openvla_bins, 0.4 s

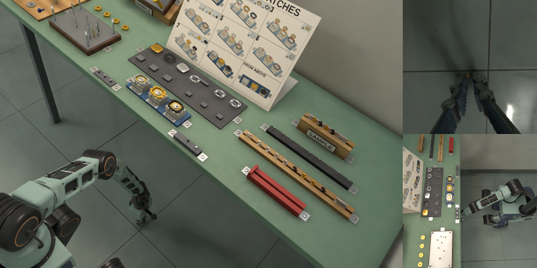R -277 409 1684, -10 62 78, -46 66 -59, 13. Base. Camera 1616, 11 -62 -78

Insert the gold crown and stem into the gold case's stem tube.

129 128 128 128 128 128 0 128 128 128
